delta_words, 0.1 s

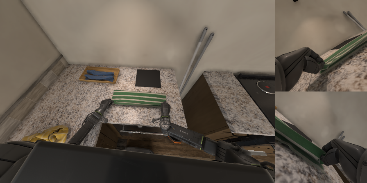R 201 668 341, 13 75 64, 15 -66 74, 0, tips 8 46 99, 19 41 104, 3 51 107, -10 44 102, -23 46 92. L -210 668 363, 37 73 58, -14 66 -74, 0, tips 12 -45 100, 18 -50 107, 2 -46 105, -10 -42 102, -23 -43 92. Base. Head 6 54. Camera 1606, 0 81 58, 100 0 0

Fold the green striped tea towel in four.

R up 1 open 11t505477506i499512502m501500498r500507500l499506500 L up 2 tipaway 0 open 6t500519504i500501498m501496500r500491501l500493500
